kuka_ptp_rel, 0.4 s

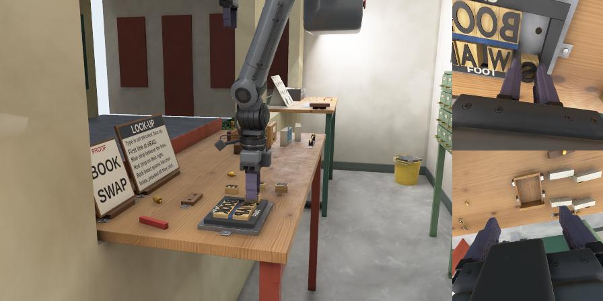R joints -30 139 41 111 -73 38 147, 446 -294 550, 0 0 -100, 0 -100 0, 94. L joints 16 84 -82 107 -25 -22 -81, 167 466 50, 0 0 -100, 1 -100 0, 23. Torso joints 731. Base. Camera -73 1505 395, 28 -94 -21, -96 -29 -1

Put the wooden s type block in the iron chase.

L: PTP_REL {A1 -0.16, A2 -1.36, A3 -0.02, A4 -1.74, A5 0.27, A6 0.25, A7 -0.42}
L: GRIP(0.0)
